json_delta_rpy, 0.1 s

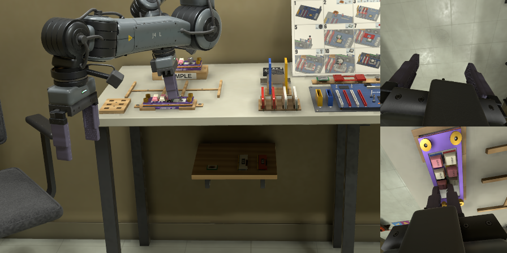R 274 -75 43, -13 -4 -99, 27 -96 0, 16. L 166 627 169, 0 0 -100, 0 -100 0, 94. Base. Camera -470 1595 616, 36 -87 -35, -93 -37 -5

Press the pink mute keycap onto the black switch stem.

{"right": {"position": {"x": 1.7, "y": 1.1, "z": 0.2}, "grip": 0.12}}
